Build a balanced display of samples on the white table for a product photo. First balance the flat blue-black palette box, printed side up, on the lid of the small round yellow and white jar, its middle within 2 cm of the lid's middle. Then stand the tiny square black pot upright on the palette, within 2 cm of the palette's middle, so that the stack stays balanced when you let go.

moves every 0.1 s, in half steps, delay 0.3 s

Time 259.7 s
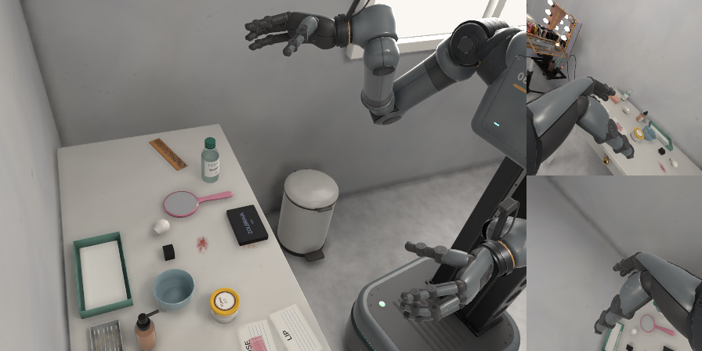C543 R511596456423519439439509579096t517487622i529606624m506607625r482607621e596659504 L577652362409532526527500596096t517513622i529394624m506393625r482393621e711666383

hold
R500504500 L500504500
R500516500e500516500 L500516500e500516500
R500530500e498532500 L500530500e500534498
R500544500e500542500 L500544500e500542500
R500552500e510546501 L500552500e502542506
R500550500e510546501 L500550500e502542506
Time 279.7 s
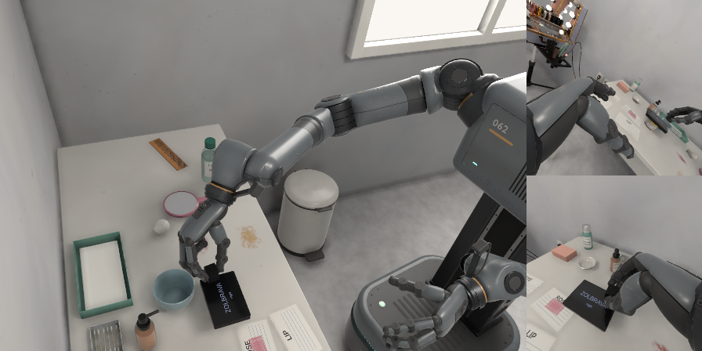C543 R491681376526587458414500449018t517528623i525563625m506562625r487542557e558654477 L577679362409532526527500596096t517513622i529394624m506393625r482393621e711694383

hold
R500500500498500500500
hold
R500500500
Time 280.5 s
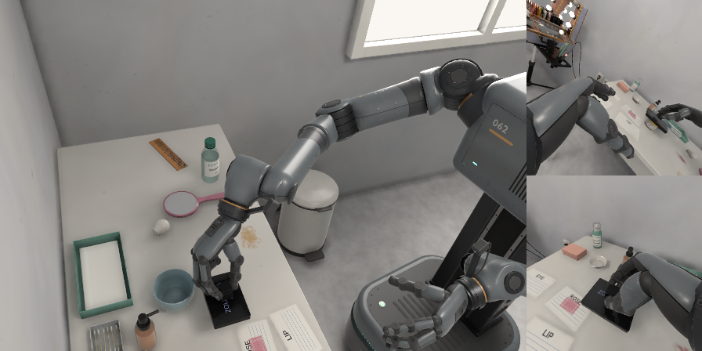C543 R496684370526587457414500448018t517528623i525563625m506562625r487542557e559656476 L577679362409532526527500596096t517513622i529394624m506393625r482393621e711694383

R500510500
R500510500
R500510500
R500500500t500511497m500496498r500501500
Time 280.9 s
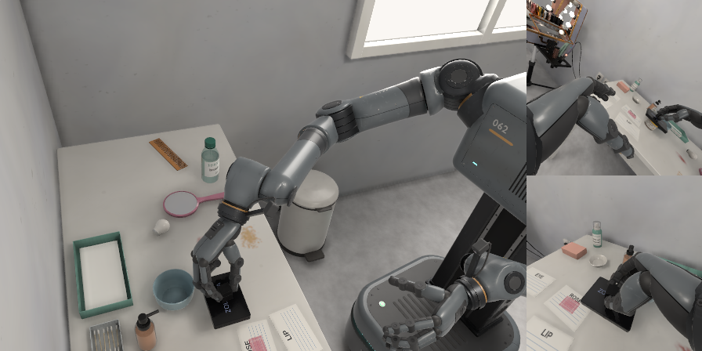C543 R497685370526586457414500448018t517528623i525563625m506562625r487542557e559656476 L577679362409532526527500596096t517513622i529394624m506393625r482393621e711694383

hold
hold
hold
hold
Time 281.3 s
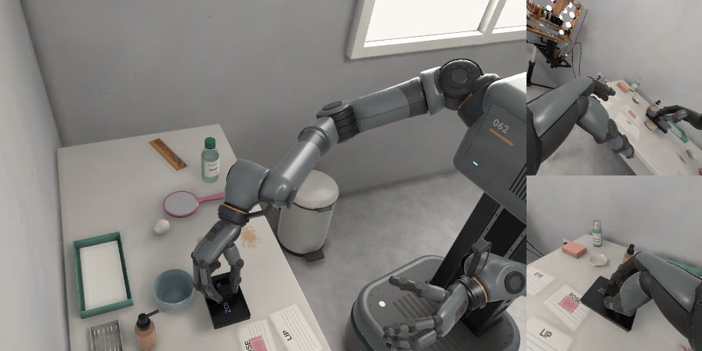C543 R497686370526587457414500448018t517528623i525562625m506562624r486542557e559657476 L577679362409531526527500596096t517513622i529394624m506393625r482393621e711694383

hold
R500500502t500508498i500496499m500496499
Rt500503500i500499500m500499500
Rt500499500i500501500m500501500
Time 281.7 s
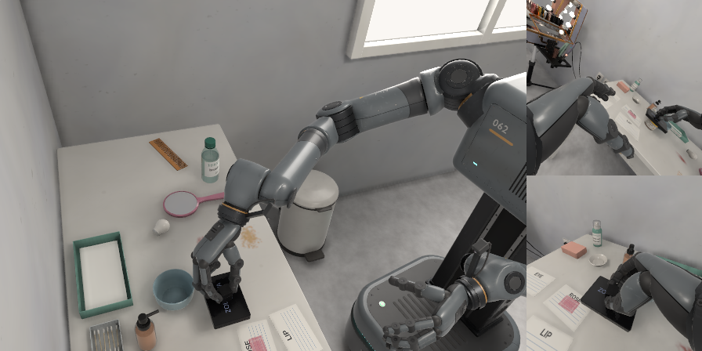C543 R497686370526587457414500448018t516528623i525562625m506562624r486543557e559657476 L577679362409532526527500596096t517513622i529394624m506393625r482393621e711694383

R500502500t500499500i500501500m500501500
Rt500498500i500502500m500502500
R500500500t500498500i500503500m500502500
R498488502t500495500i501507500m500507500r500499501
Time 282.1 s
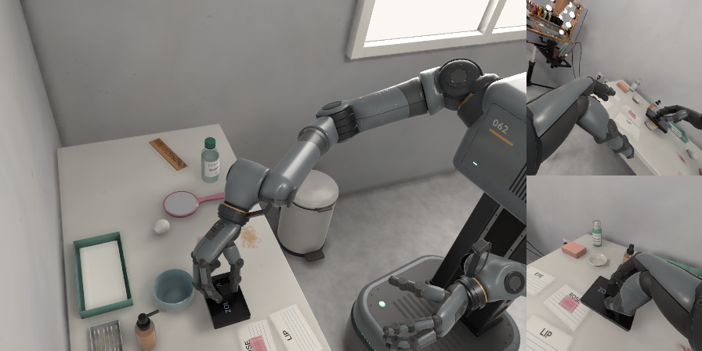C543 R497686370526587457414500448021t516526623i525564625m506564625r486543557e559657476 L577679362409532526527500596096t517513622i529394624m506393625r482393621e711694383

R496472504t501489500i501512500m500512500r500499505
R497454512t501485500i501516500m500516500r500497507
R502444520t500483500i502517500m500517500r500498507
R513438535t500482500i502517499m500517499r500499505
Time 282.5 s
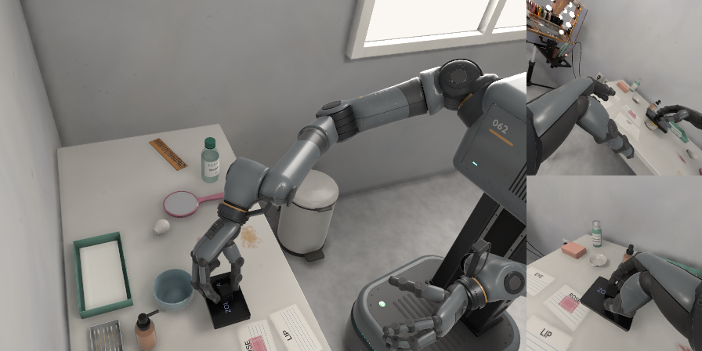C543 R496684371526587457414500448034t516520623i526571625m506571625r487542558e559656476 L577679362409532526527500596096t517513622i529394624m506393625r482393621e711694383

R526438552t500485501i502517500m500518500
R535446565t501486499i501514500m500518500
R542456569t500489498i501509499m500514500r500500501
R539464561i501506498
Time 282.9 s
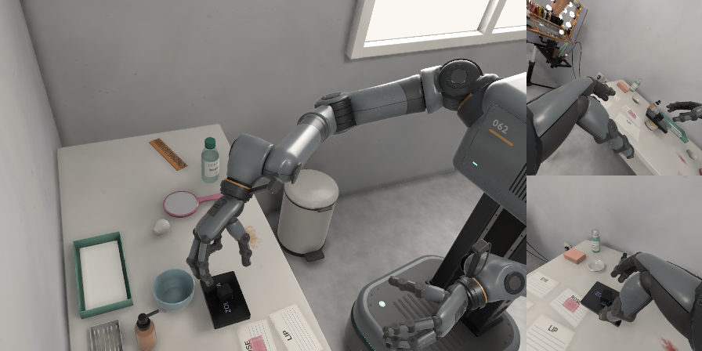C543 R498673376525587457414500449073t517501624i528591625m506590625r487540565e558653481 L577679362409532526527500596096t517513622i529394624m506393625r482393621e711694383

R534470551t500496499
R525480536
R516488525
R507494513
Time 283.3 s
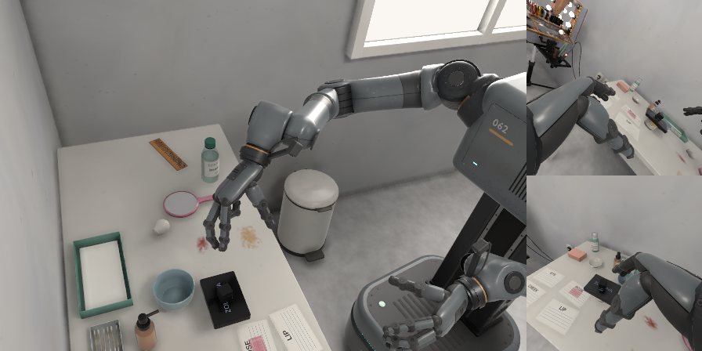C543 R506663390525587457414499449096t517488622i529601625m506607625r487540567e560652496 L577679362409531526527500596096t517513622i529394624m506393625r482393621e711694383

hold
hold
hold
hold
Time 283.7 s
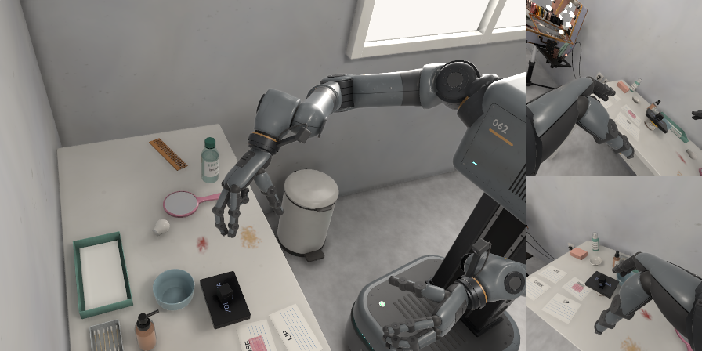C543 R509661395526587457414500448096t517487622i529601625m506607625r487540567e562651502 L577679362409532526527500596096t517513622i529394624m506393625r482393621e711694383

hold
hold
hold
hold
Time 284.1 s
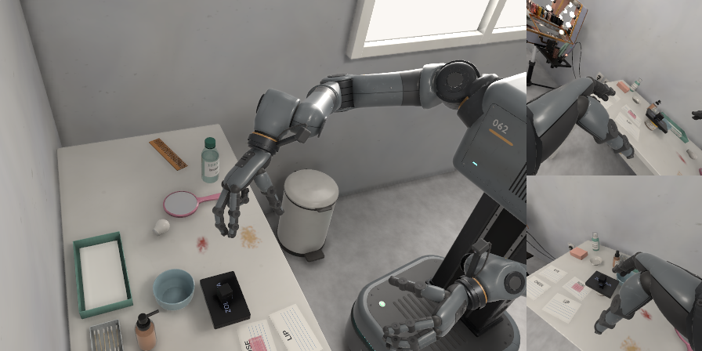C543 R509661395526587457414500448096t517487622i529601625m506607625r487540567e562651502 L577679362409532526527500596096t517513622i529394624m506393625r482393621e711694383

hold
hold
hold
hold
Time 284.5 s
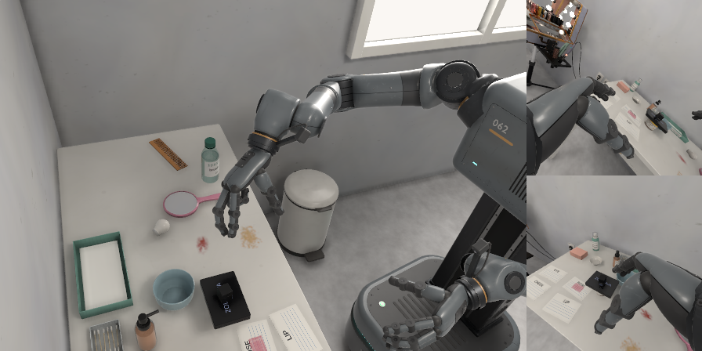C543 R509661395526587457414500448096t517487622i529601625m506607625r487540567e562651502 L577679362409532526527500596096t517513622i529394624m506393625r482393621e711694383

done
